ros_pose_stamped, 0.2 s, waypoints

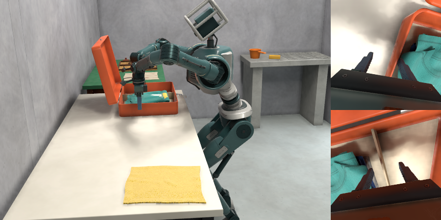R 454 -173 68, 0 0 -100, 1 -100 0, 70. L 437 154 72, 0 0 -100, 1 -100 0, 70. Base. Camera 372 2171 688, -3 -95 -31, -100 5 -3
right_pose: {position: {x: 0.4543, y: -0.1730, z: 0.0677}, orientation: {x: 1.000, y: 0.005, z: 0.000, w: 0.002}}
right_gripper: {position: 0.0704}
left_pose: {position: {x: 0.4374, y: 0.1541, z: 0.0721}, orientation: {x: -1.000, y: -0.005, z: -0.002, w: 0.002}}
left_gripper: {position: 0.0700}
base: {forward: 0.0000, left: 0.0000, turn_left: 0.000}

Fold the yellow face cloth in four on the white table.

right_pose: {position: {x: 0.4549, y: -0.1677, z: 0.0678}, orientation: {x: 1.000, y: 0.005, z: 0.000, w: 0.002}}
left_pose: {position: {x: 0.4380, y: 0.1471, z: 0.0721}, orientation: {x: -1.000, y: -0.005, z: -0.002, w: 0.002}}
base: {forward: 0.0001, left: 0.0000, turn_left: 0.000}
